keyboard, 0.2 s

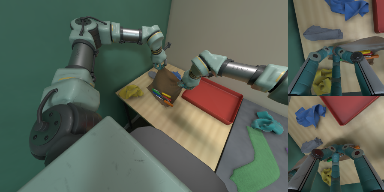R 255 418 430, 11 90 43, -41 43 -80, 0, tips 0 -1 147, 3 9 147, -13 6 144. L 115 385 576, 30 90 33, 90 -15 -42, 0, tips 0 6 148, 8 -6 149, -6 -3 148. Base. Camera 590, 0 77 64, 100 0 0

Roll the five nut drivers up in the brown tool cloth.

R> r5 w1 z2 L> d1 r4 z4
